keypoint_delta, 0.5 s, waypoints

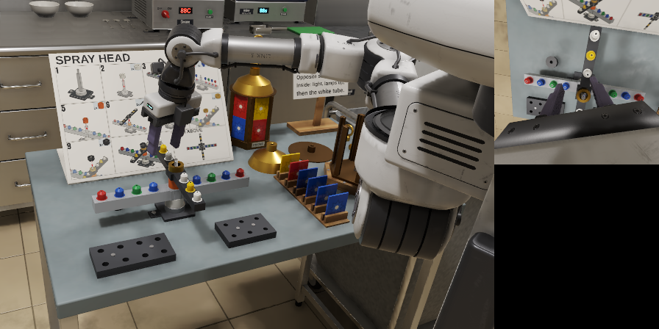R -133 440 907, -18 97 14, 67 1 74, 50. Base. Camera 590, 4 46 89, 100 -9 0

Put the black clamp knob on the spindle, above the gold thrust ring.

R397559499524506487549506457 B500500500
